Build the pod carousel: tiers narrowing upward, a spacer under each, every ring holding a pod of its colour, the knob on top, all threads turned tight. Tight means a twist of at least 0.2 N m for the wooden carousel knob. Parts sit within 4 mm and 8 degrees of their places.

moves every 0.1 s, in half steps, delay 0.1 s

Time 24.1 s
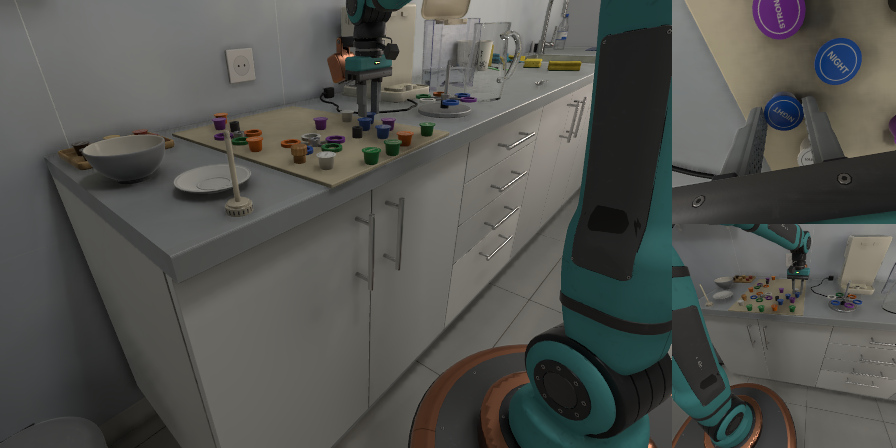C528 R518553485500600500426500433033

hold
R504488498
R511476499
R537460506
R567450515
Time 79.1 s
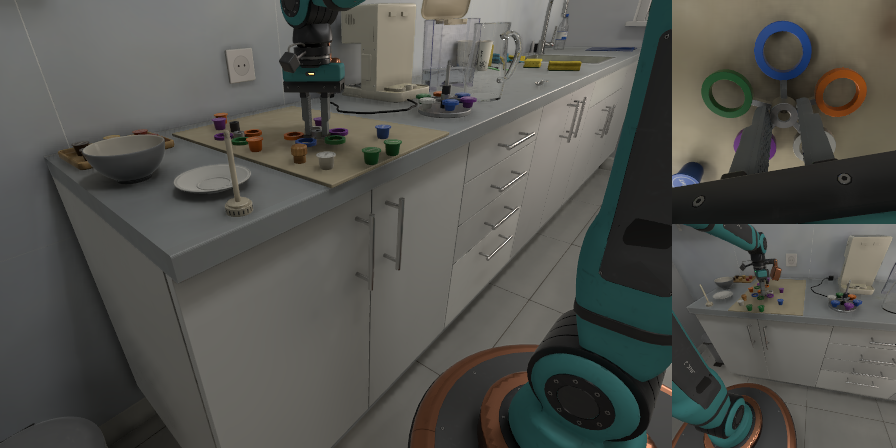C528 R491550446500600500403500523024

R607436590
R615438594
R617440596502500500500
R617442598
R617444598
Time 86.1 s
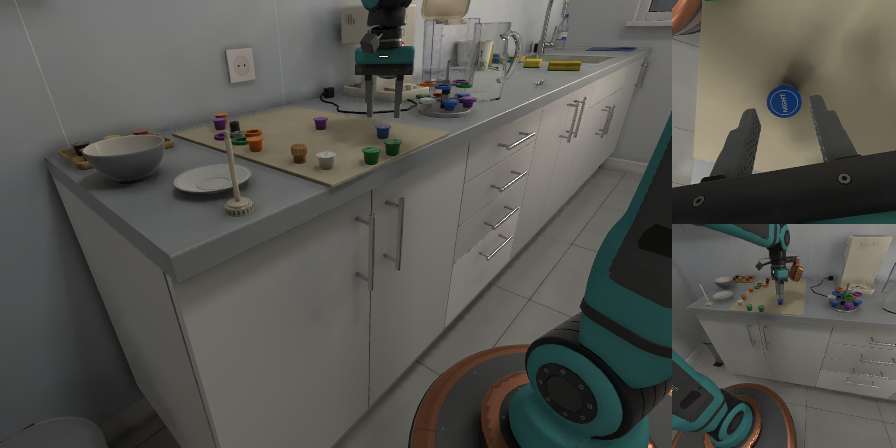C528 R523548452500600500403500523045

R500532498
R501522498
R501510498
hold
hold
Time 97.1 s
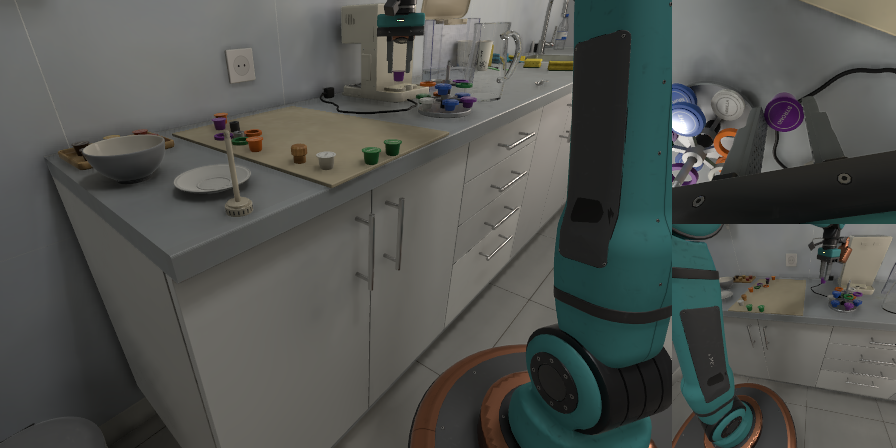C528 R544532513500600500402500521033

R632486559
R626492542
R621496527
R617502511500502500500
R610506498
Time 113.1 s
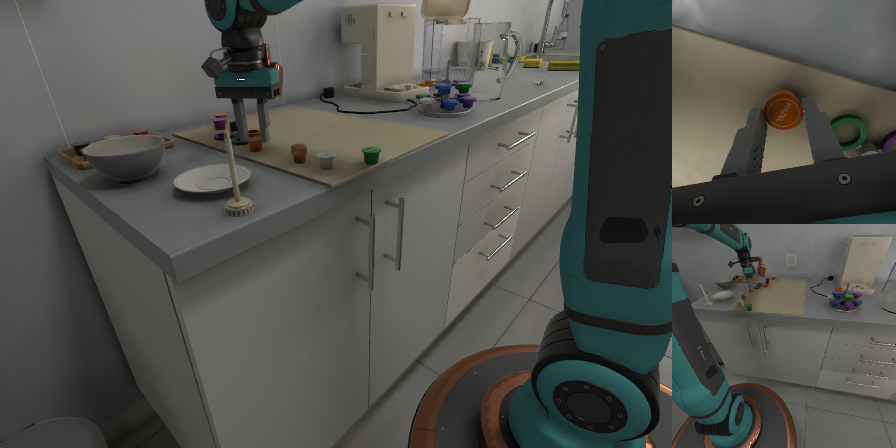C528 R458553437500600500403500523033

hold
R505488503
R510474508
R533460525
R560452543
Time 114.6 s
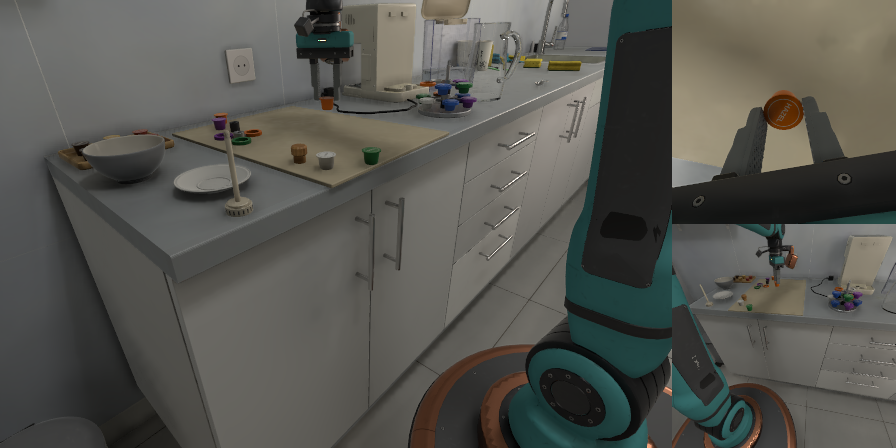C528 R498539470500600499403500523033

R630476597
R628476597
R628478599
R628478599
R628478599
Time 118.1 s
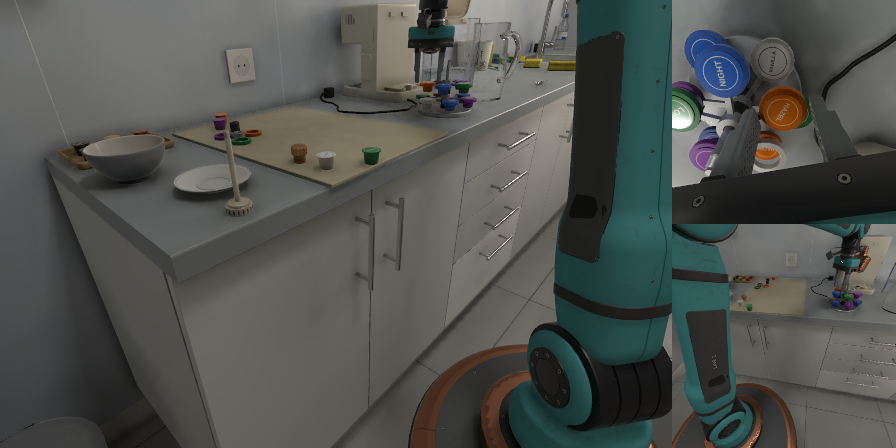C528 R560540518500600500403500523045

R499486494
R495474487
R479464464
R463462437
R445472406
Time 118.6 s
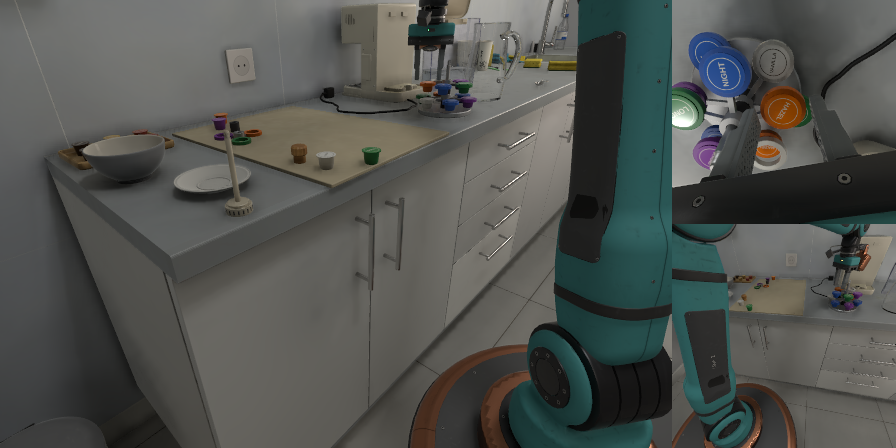C528 R559537516500600500403500523045

R431482383
R422492368
R418500363
R418504361
R418506361
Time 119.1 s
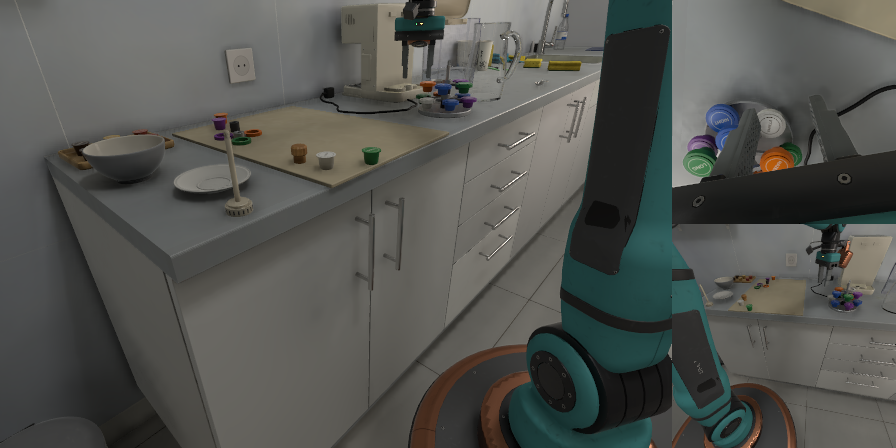C528 R545535494501600500403501523045

R418508361
R418510361
R418510361
R418510361
R418510361
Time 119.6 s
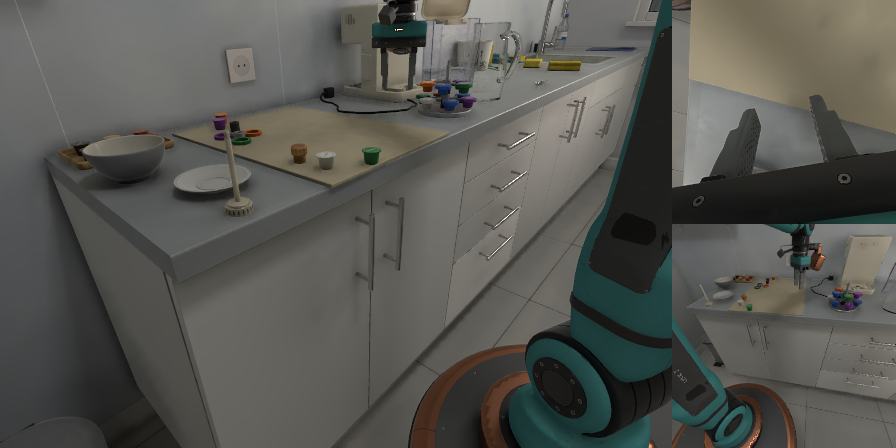C528 R530537469501600500403501523045

R418512361
R418512361
R418512361
R418512361
R418514361
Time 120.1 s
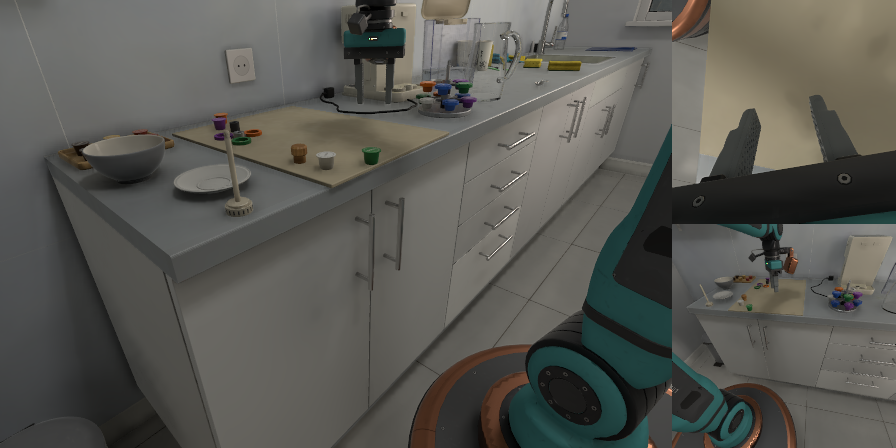C528 R514540443501600500403501523045

R418516361
R418518363
R423520372
R430522385
R446522412
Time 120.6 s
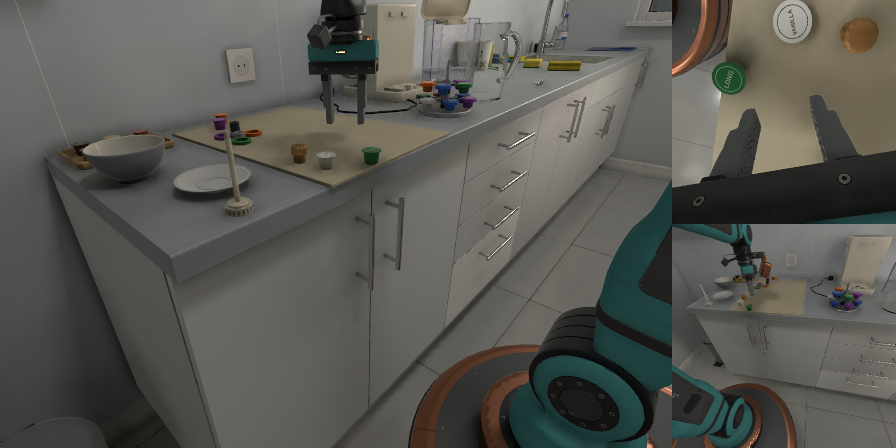C528 R499543418501600500403501523045

R463520439
R478514466
hold
R496502493
hold
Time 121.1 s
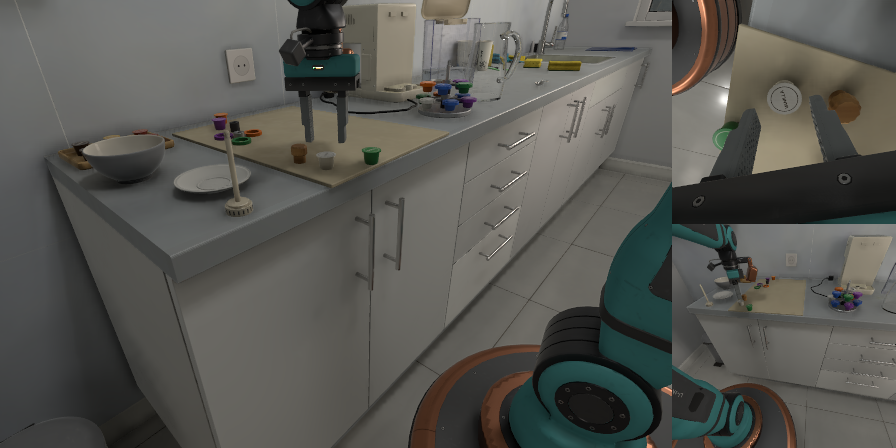C528 R493547409501600500403501523045

hold
hold
hold
hold
hold
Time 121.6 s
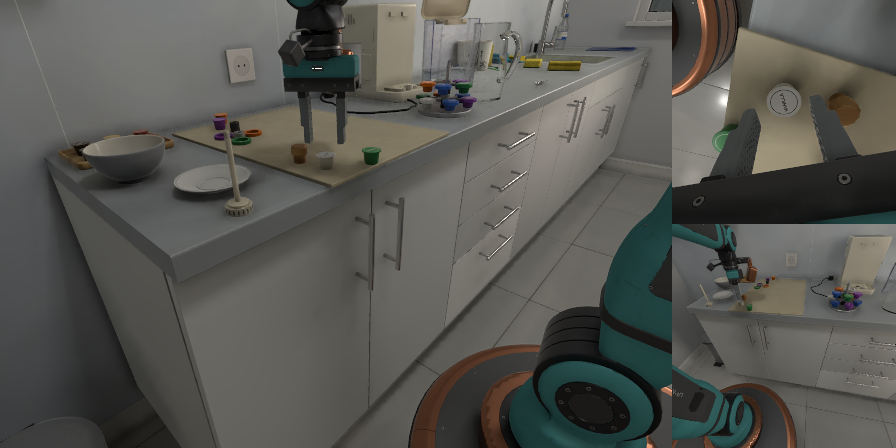C528 R493547408500600500403500523045

R502500501
hold
hold
R502498500
hold
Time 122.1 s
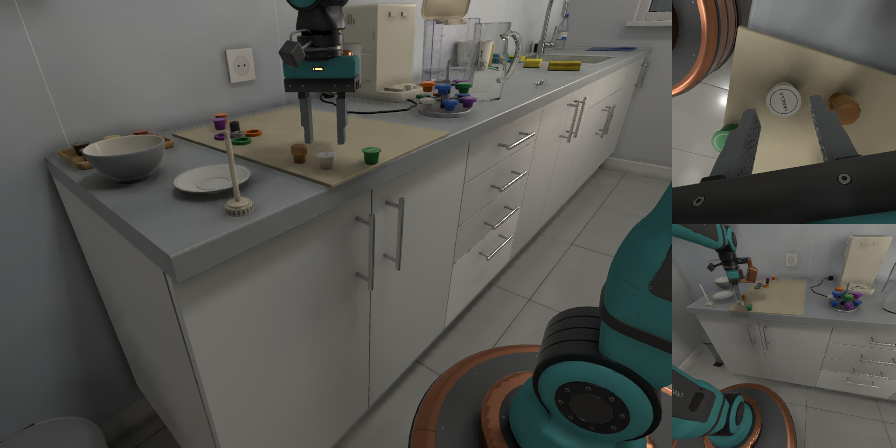C528 R493547409500600500403500523045

hold
R501506498
R501514498
R501526498
R501532498
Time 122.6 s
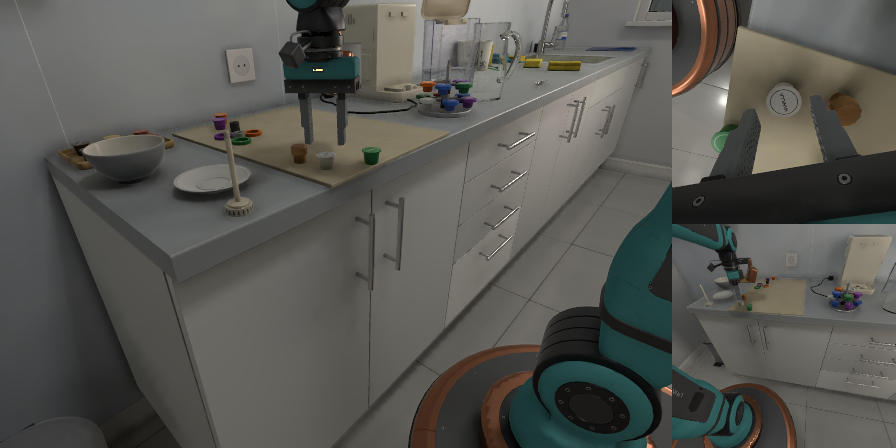C528 R493548408500600500403500523045

R502530500
R502520500
R502510500
hold
hold
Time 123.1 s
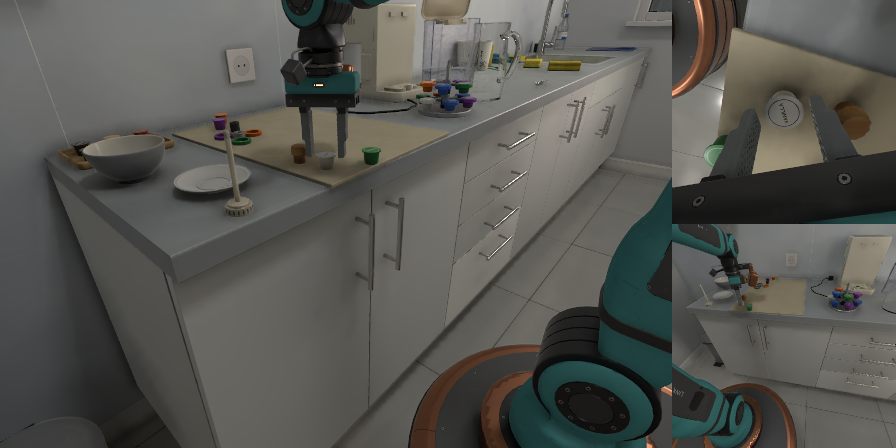C528 R493553408500600500403500523045

R501498498500500500487
hold
R502500500
R502500500500500500497
hold
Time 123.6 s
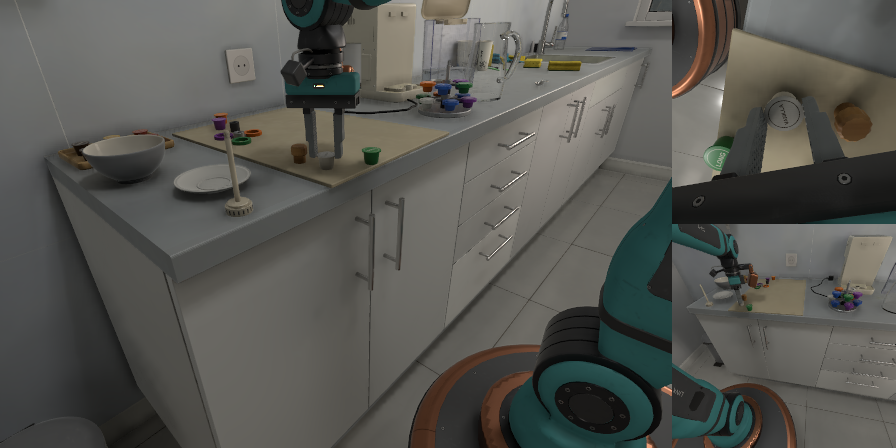C528 R493553408500600500403500523033

hold
R502500500502500500496
R502500500502500500508
hold
hold
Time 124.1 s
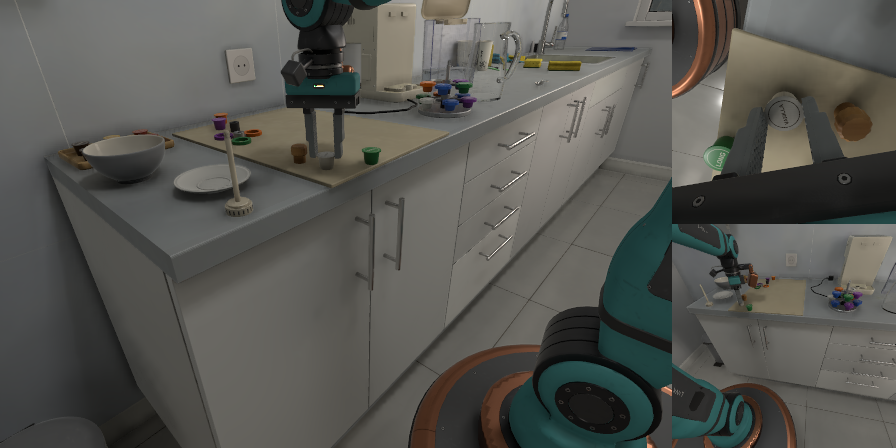C528 R493553408500600500403500523033

hold
hold
R502488501
R506474509
R520458532
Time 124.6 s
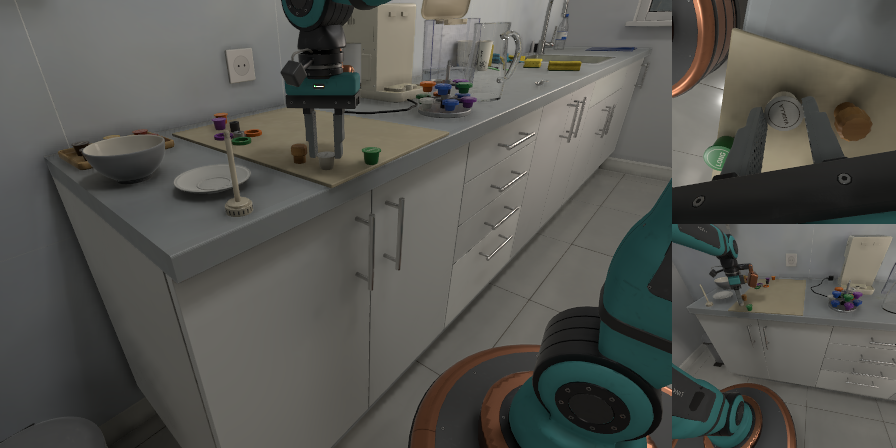C528 R493553409501600500403500523033

R539446561
R556446592
R570448615
R577456628500500500500
R581462635
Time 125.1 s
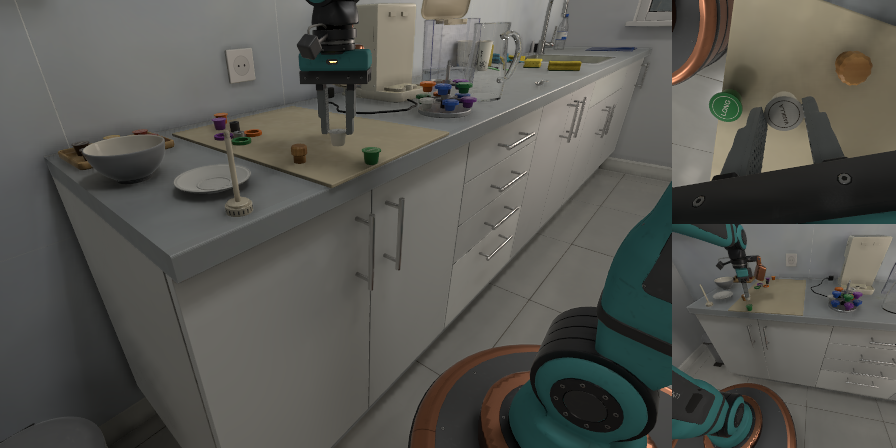C528 R501544422500600500403500523033

R583468637
R586472638
R586472638
R586474640
R586474640
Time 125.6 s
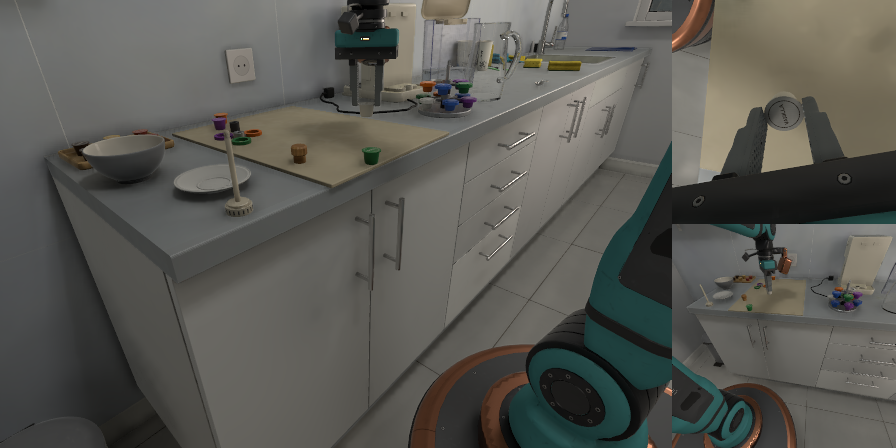C528 R516538448500600499403500523033

R586476640
R586476640
R586478638
R586478638
R586478638
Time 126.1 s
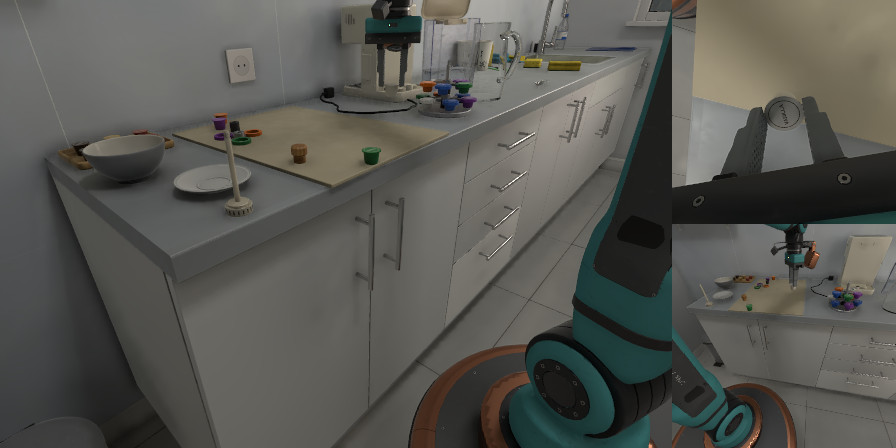C528 R532534474500600499403500523033

R586480638
R586480638
R588484638
R590486637
R591492635
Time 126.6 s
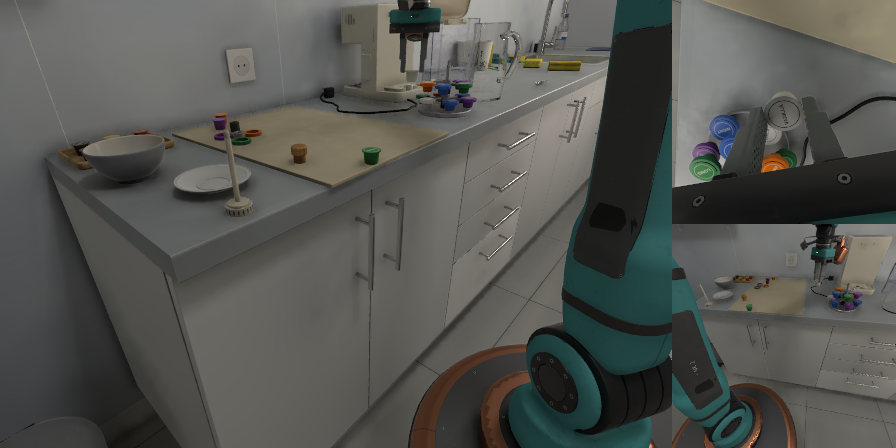C528 R548530500500600499403500523033

R594496630
R591502618
R588508605
R572512578
R553512551
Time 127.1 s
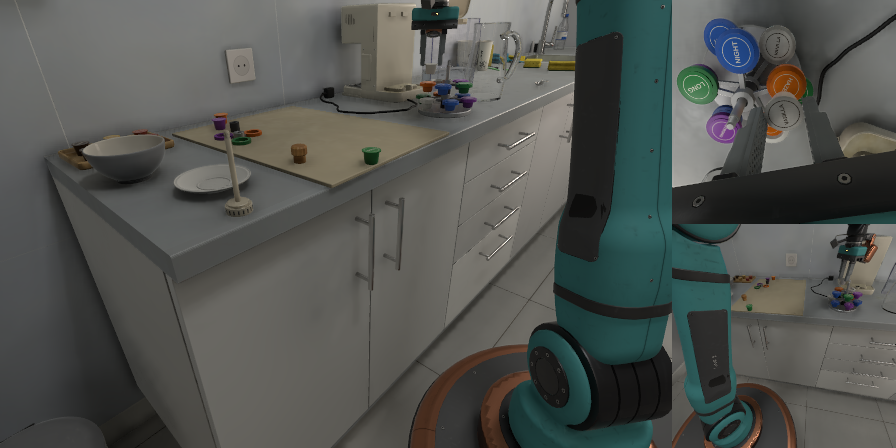C528 R565531523500600500403500523033

R531508528
R517504510
hold
hold
hold
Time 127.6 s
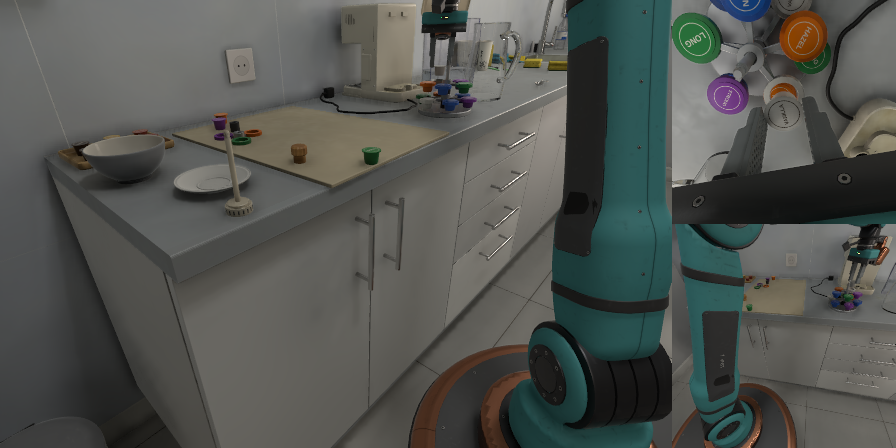C528 R570533529500600500403500523033

hold
hold
R499496496
hold
hold
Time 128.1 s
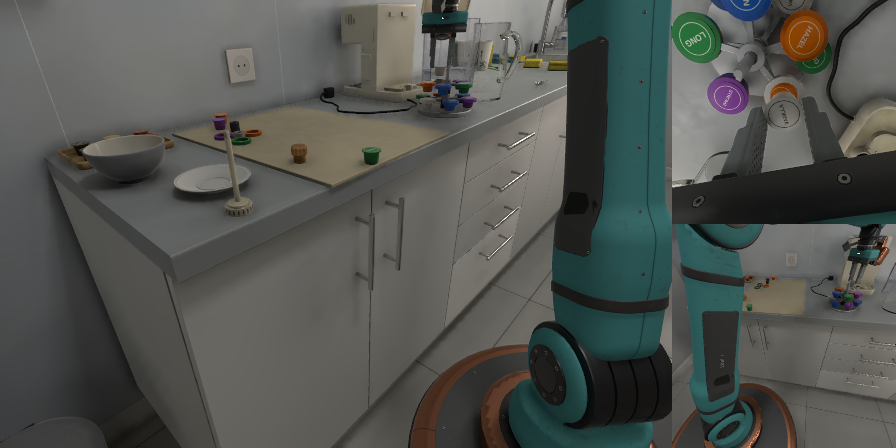C528 R570533529500600500403500523033

R499504494
R499516494
R497530495
R499538496
R500536498
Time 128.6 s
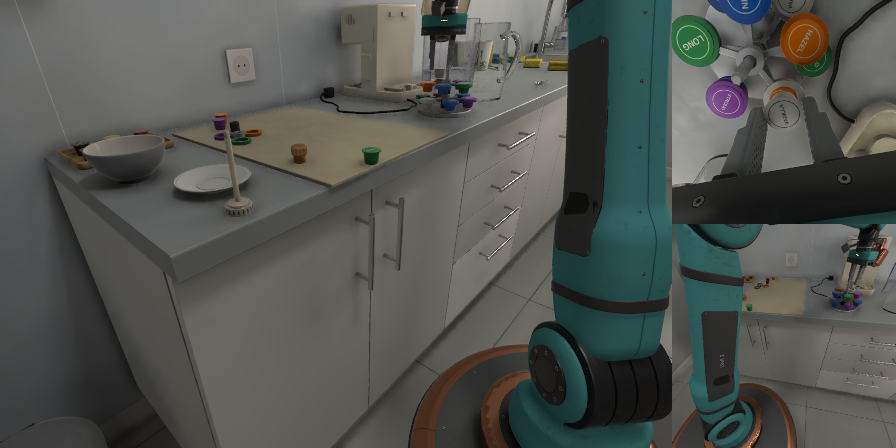C528 R570535528500600500403500523033

R501528498500500500512
R501516498
R500506498
hold
hold
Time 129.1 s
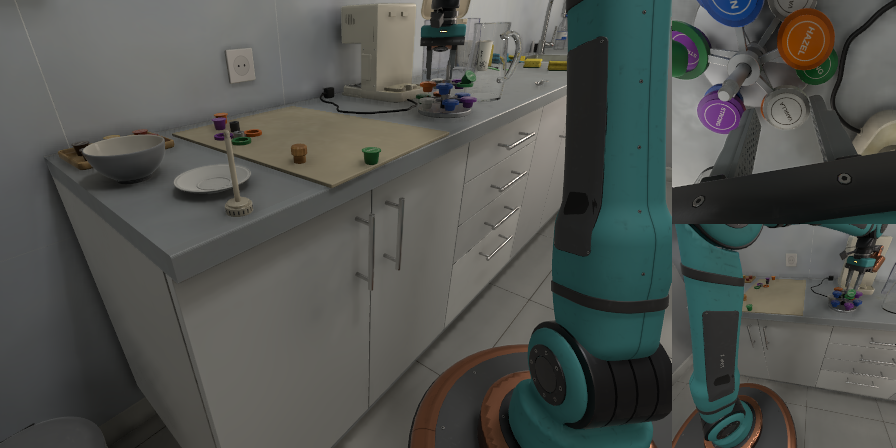C528 R570540528500600500403500523045

hold
R497486497
R490474494
R464460488500498500500
R431454479500494500488
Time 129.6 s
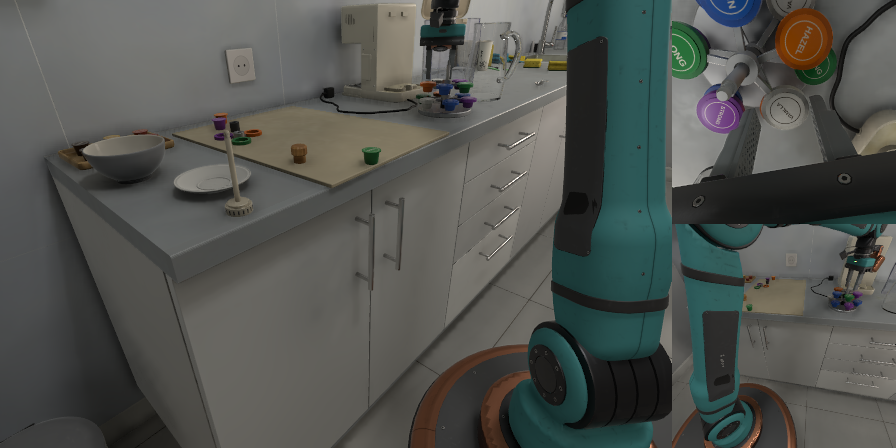C528 R569539528500600500403500523045

R396460469500492500500
R369472458500490500500
R357484451500488500500
R352494444500488502500
R351500440500488502500
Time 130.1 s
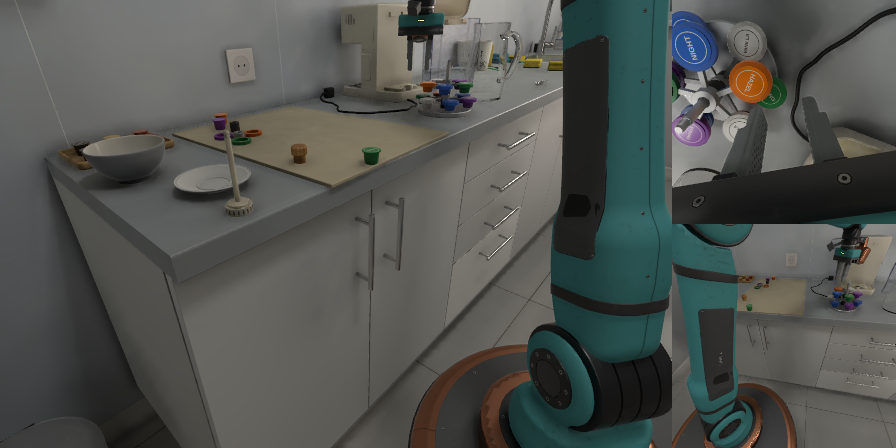C528 R549533522501600500402501517033

R352504438500488502500
R351506438500488502500
R350510438500488500500
R352512437500490500500
R353514435500490500500
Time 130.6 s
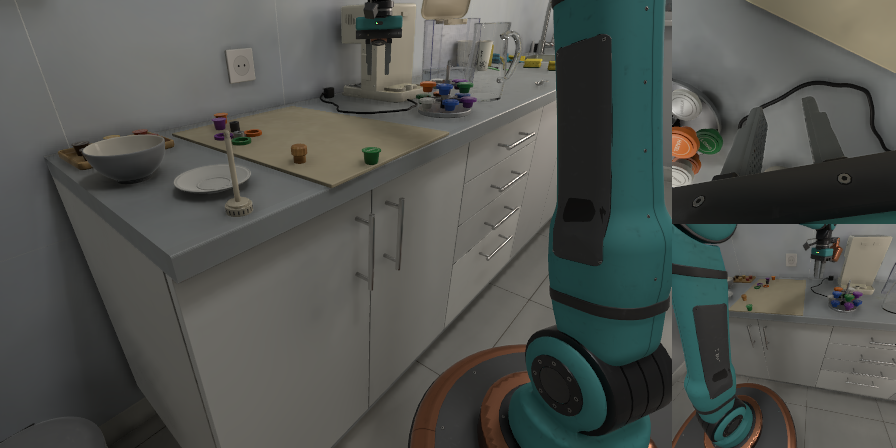C528 R521534511501600500400501510033

R354514435500490502500
R353514435500490502500
R352514435498488502500
R353514435500488502500
R352514435500488502500
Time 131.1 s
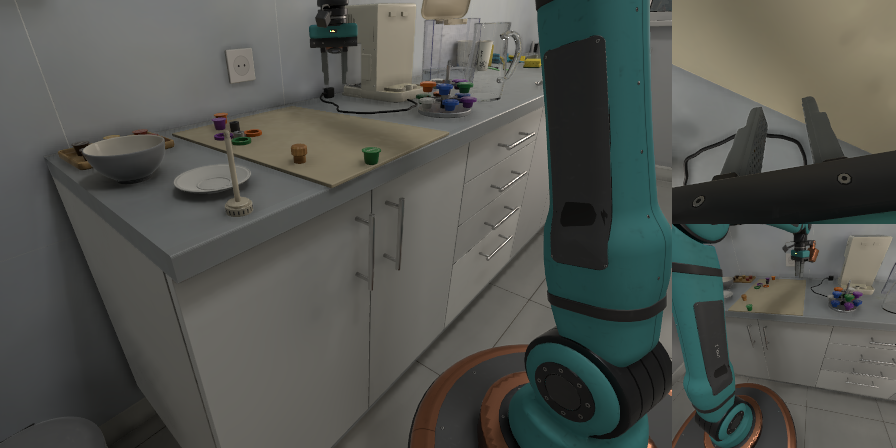C528 R493538500501600500400501503033

R353514435500490502500
R352516436500490502500
R353518436500490500500
R353518437500488500500
R354520437500488500500
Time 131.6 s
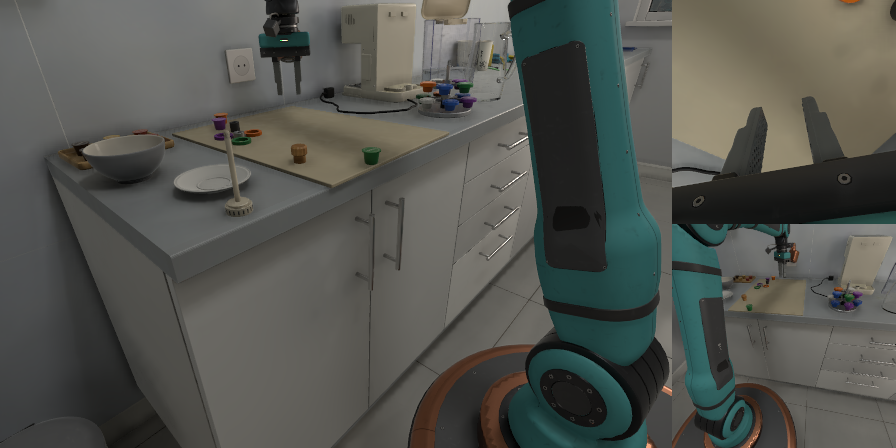C528 R465541488501600500400501496033

R363524441500490502500
R377524445500490502500
R407524458
R437520470
R464514482
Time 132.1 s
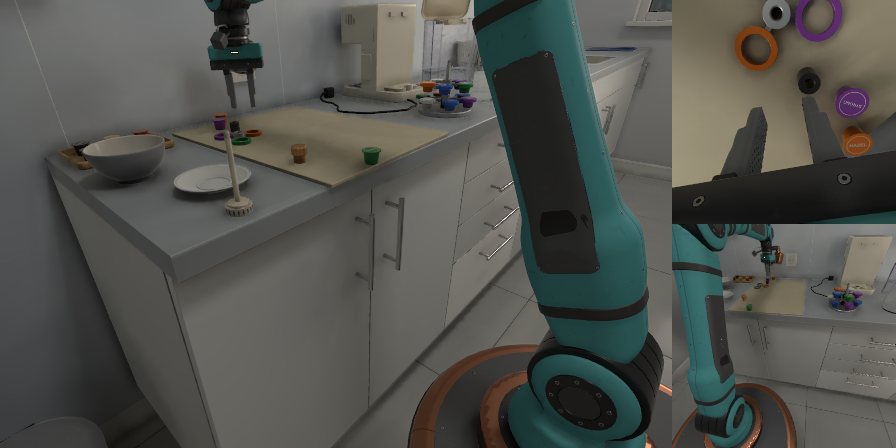C528 R442546478501600500401501489033

hold
hold
hold
hold
hold
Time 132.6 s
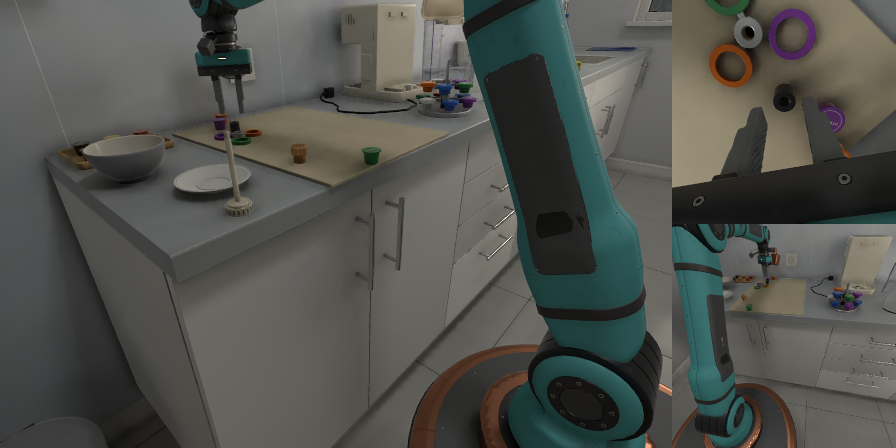C528 R438547477500600500401500489033

hold
R502498500
hold
hold
R502504500
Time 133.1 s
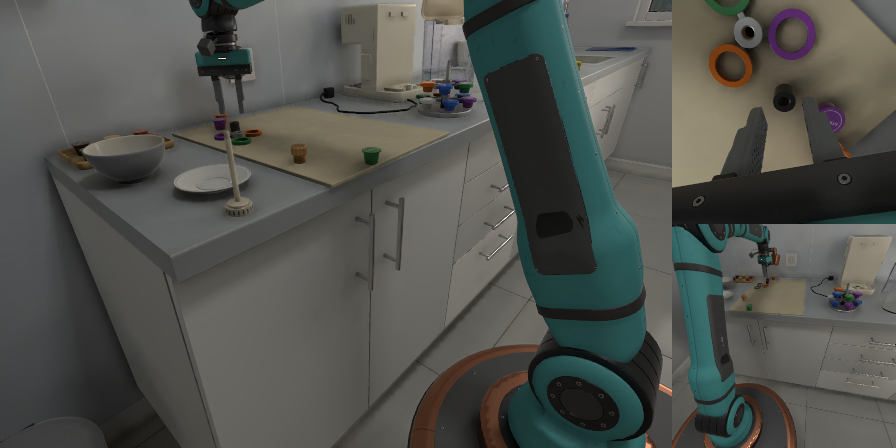C528 R438548477500600500401500489033

R502512500
R502524500
R502532500
R502536500
R502534498
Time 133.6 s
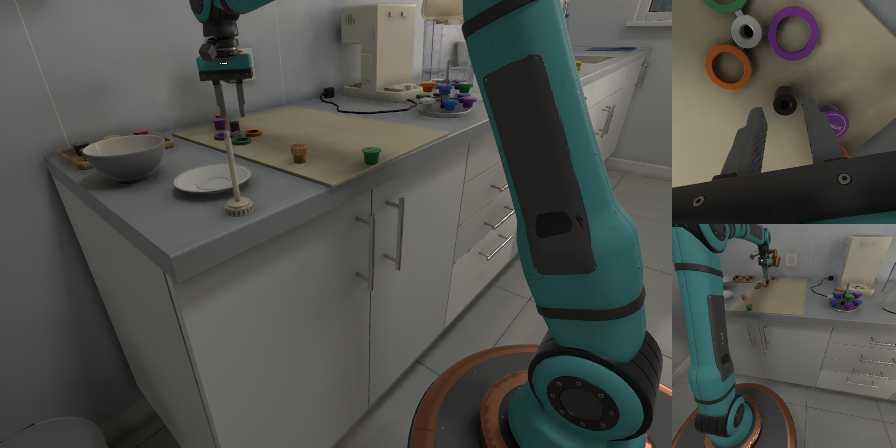C528 R439551477500600500401500489033

R502526498
R500516498
hold
R500502498
hold
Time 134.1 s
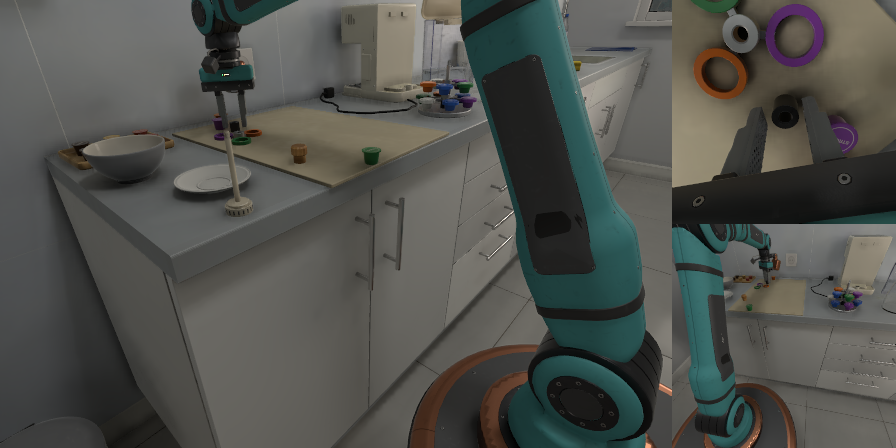C528 R439556477500600500401500489033

R502498498500500500486
R502498498
hold
hold
hold
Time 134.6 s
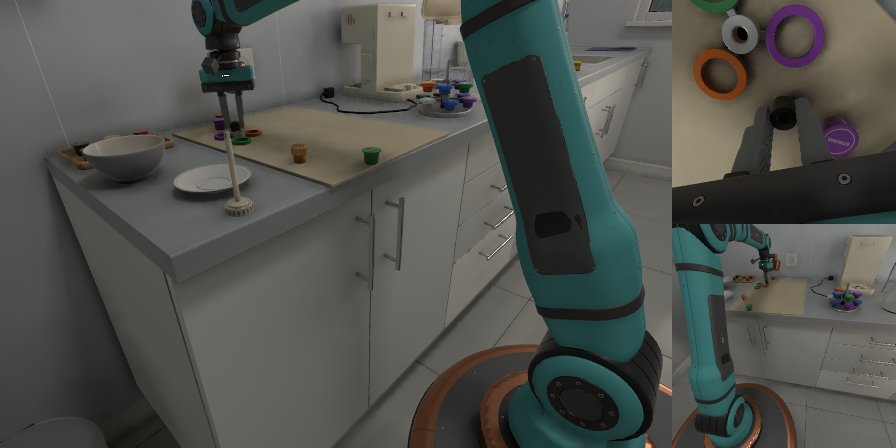C528 R439556477500600500401500489021

hold
R504488500
R512474501
R537458510
R568446518
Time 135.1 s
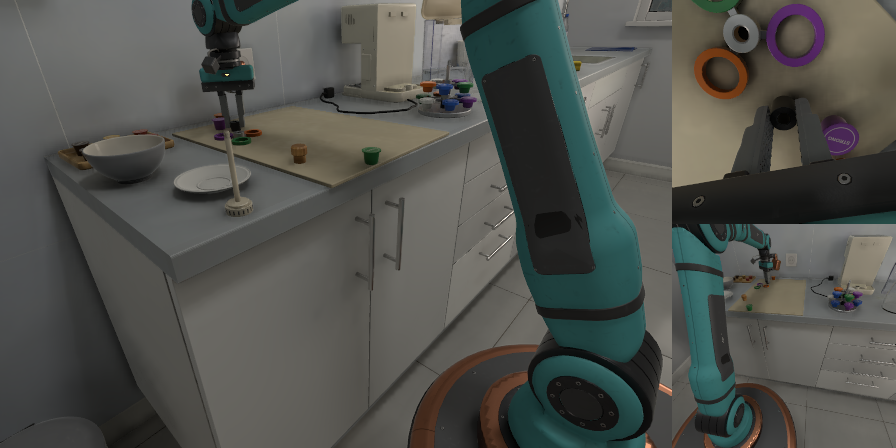C528 R439555477500600500401500489021

R601442530
R627444537
R642448540
R648452541
R650454543
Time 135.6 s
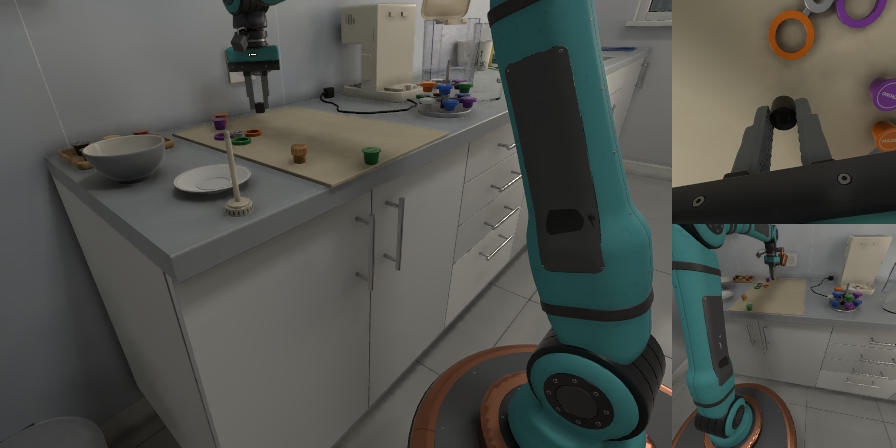C528 R459545483500600500401500489021

R652456543
R652458543
R652458541
R652460541
R652460541
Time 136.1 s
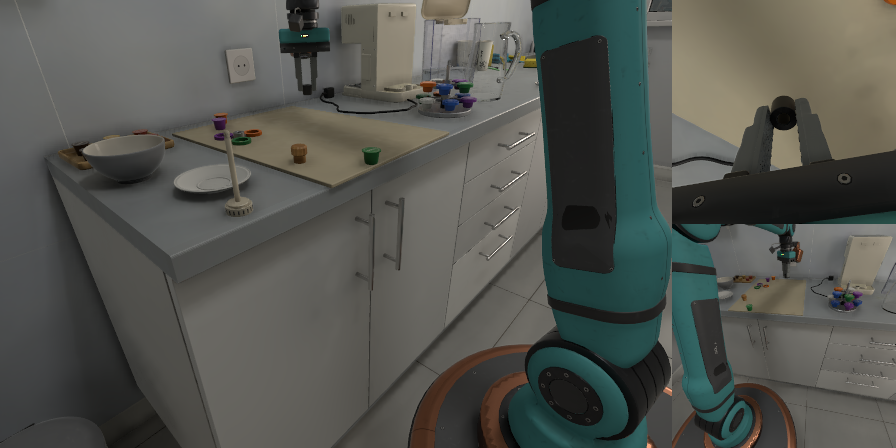C528 R487537492500600500401500489021

R652460541
R652460541
R652460541
R652460543
R652460543
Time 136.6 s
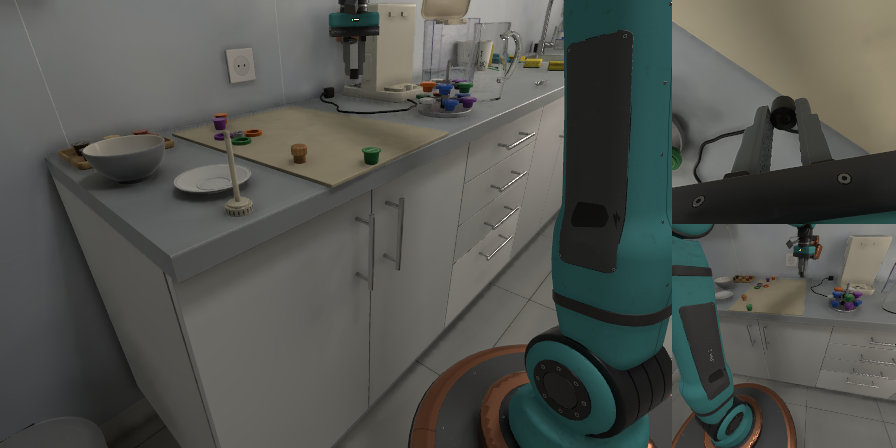C528 R516530500500600500401500489021

R652462541
R652462541
R652464541
R652464541
R650468541
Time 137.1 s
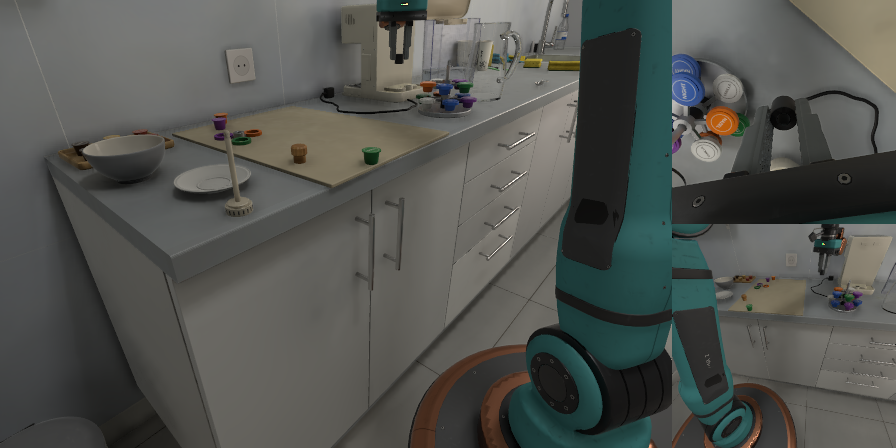C528 R544524508500600500401500489021

R644474540
R631480535
R604490528
R573498516
R541500509
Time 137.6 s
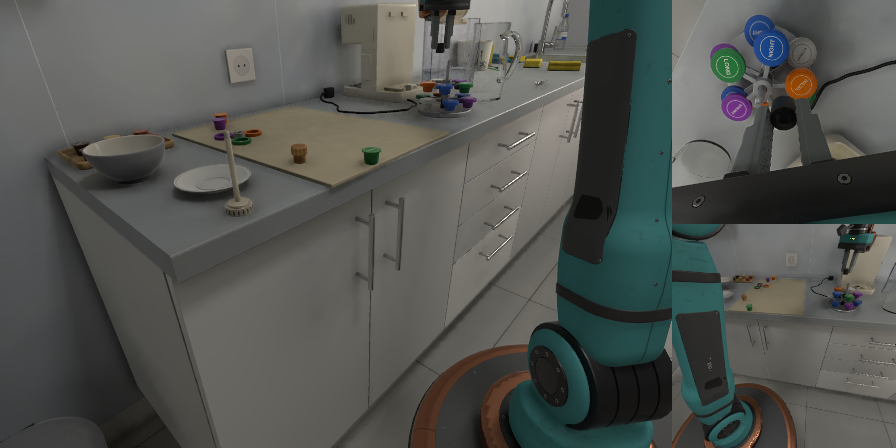C528 R569520516500600500401500489021

hold
hold
hold
hold
hold
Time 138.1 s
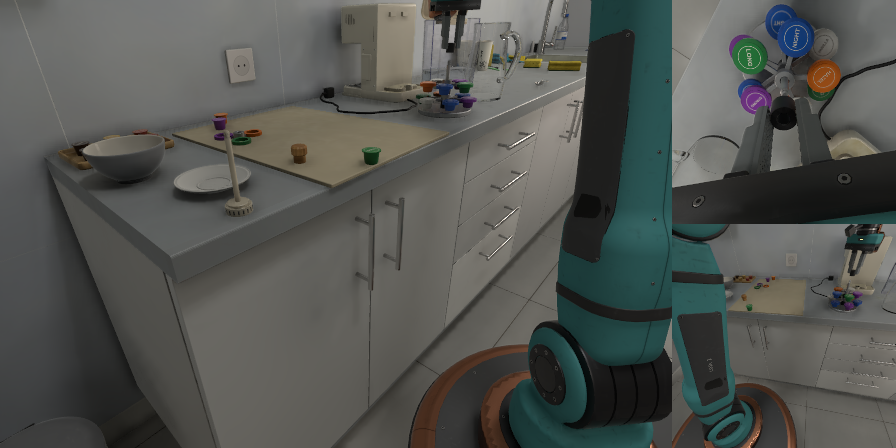C528 R573520517500600500401500489021

hold
hold
R498498496
hold
hold
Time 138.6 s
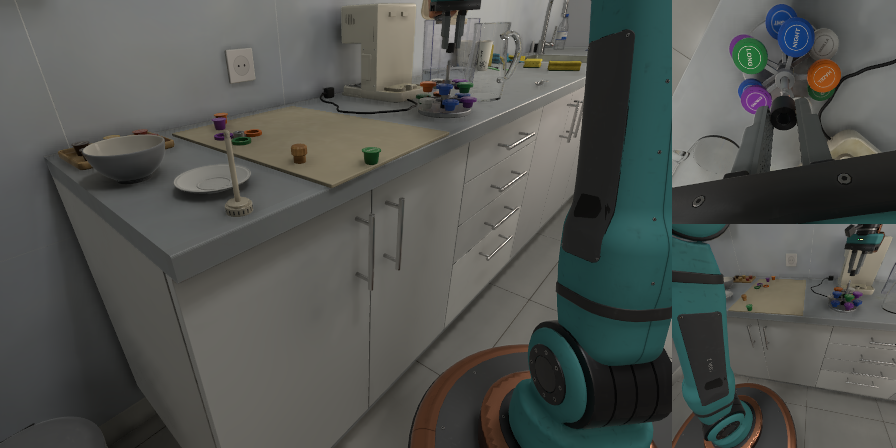C528 R573520517500600500401500489021

R498504496
R499514494
R499522494
R498528496
R498530496
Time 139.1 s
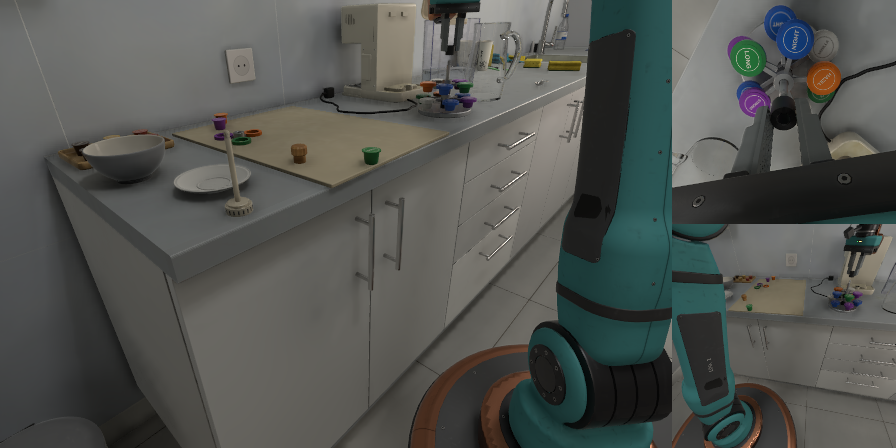C528 R572523516500600500401500489021

R498530498
R500530496
R500534496
R500542498
R500550498
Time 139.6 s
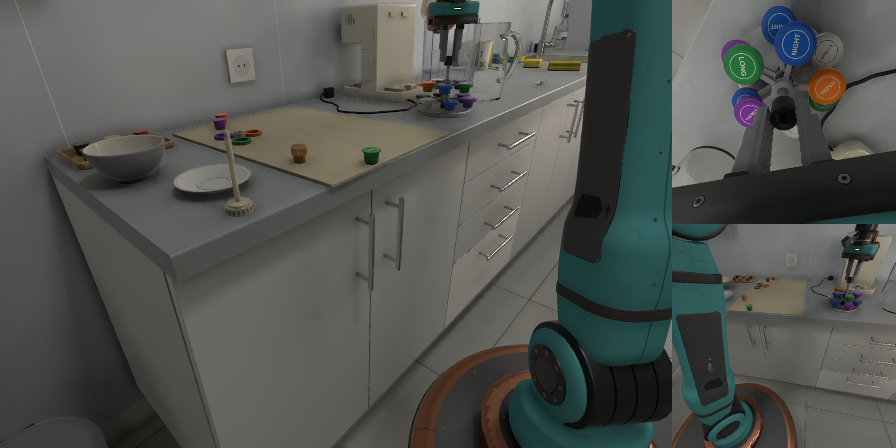C528 R572529516500600500401500489021

R500548498
R500534496500500500512
hold
hold
hold
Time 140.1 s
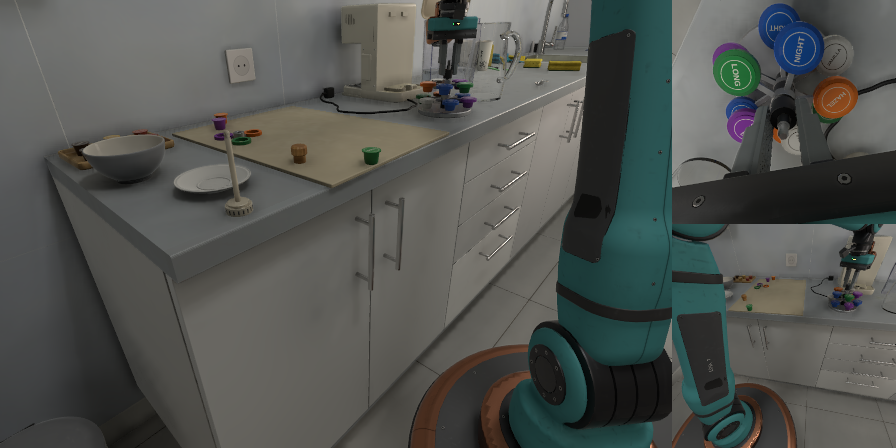C528 R572536516500600500401500489021

hold
R498498498
hold
hold
hold
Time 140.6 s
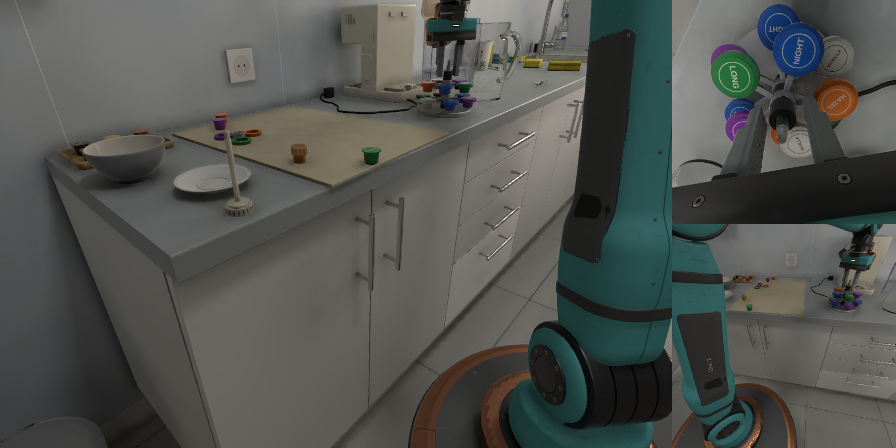C528 R572537516500600500401500489033

hold
R500484496
R500470496
R500440496
R498416496
